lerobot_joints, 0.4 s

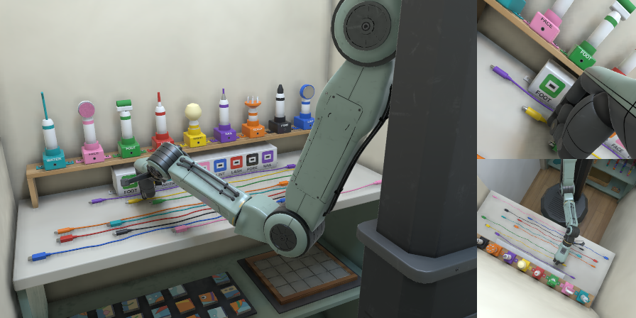R joints -34 13 97 -33 -60 36, 660 286 22, 37 1 -93, 93 3 37, 0, tips 28 53 97, 23 57 149, 8 52 90, -14 48 80. Torso joints 664. Base. Camera -456 454 533, 87 -36 -35, -38 -92 -2
{"j1.pos": -34.4, "j2.pos": 12.9, "j3.pos": 96.6, "j4.pos": -32.5, "j5.pos": -59.5, "j6.pos": 36.2, "grip.pos": 0, "thumb_x.pos": 27.6, "thumb_y.pos": 52.6, "thumb_z.pos": 96.6, "index_x.pos": 23.4, "index_y.pos": 57.0, "index_z.pos": 148.8, "middle_x.pos": 7.9, "middle_y.pos": 52.4, "middle_z.pos": 89.5, "ring_x.pos": -13.8, "ring_y.pos": 48.5, "ring_z.pos": 79.5, "t1.pos": 663.7, "forward.pos": 0.0, "left.pos": 0.0, "turn_left.pos": 0.0}

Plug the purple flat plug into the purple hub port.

{"j1.pos": -38.3, "j2.pos": 14.7, "j3.pos": 94.1, "j4.pos": -35.8, "j5.pos": -61.0, "j6.pos": 40.2, "grip.pos": 0, "thumb_x.pos": 27.6, "thumb_y.pos": 52.9, "thumb_z.pos": 96.6, "index_x.pos": 23.5, "index_y.pos": 56.9, "index_z.pos": 149.0, "middle_x.pos": 7.9, "middle_y.pos": 52.2, "middle_z.pos": 89.7, "ring_x.pos": -13.8, "ring_y.pos": 48.5, "ring_z.pos": 79.4, "t1.pos": 663.7, "forward.pos": 0.0, "left.pos": 0.0, "turn_left.pos": 0.0}
